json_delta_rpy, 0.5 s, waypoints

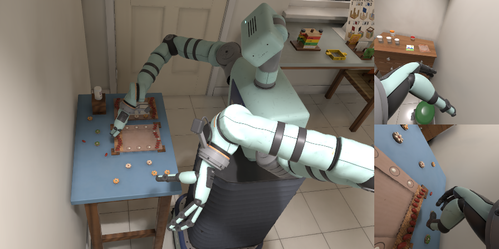R 532 -168 54, 37 -16 -92, 41 91 0, 10, tips 15 23 91, 15 56 91, 5 36 62. L 425 412 478, 83 -2 -55, 16 -95 28, 81, tips 13 10 103, 18 -89 104, 3 -89 105. Base. Camera 512 722 1023, -22 -68 -71, -98 17 13

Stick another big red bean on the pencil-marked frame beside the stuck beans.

{"right": {"position": {"x": 110.0, "y": -6.6, "z": -13.5}, "rotation": {"roll": 1.9, "pitch": 4.1, "yaw": -7.9}, "thumb": {"thumb_x": 0.0, "thumb_y": -0.3, "thumb_z": 0.2}, "index": {"index_x": 0.5, "index_y": 0.8, "index_z": 0.0}, "middle": {"middle_x": 0.0, "middle_y": 0.0, "middle_z": 0.1}}, "left": {"position": {"x": 0.0, "y": -0.1, "z": 0.2}, "rotation": {"roll": 0.0, "pitch": -0.1, "yaw": 0.0}}}
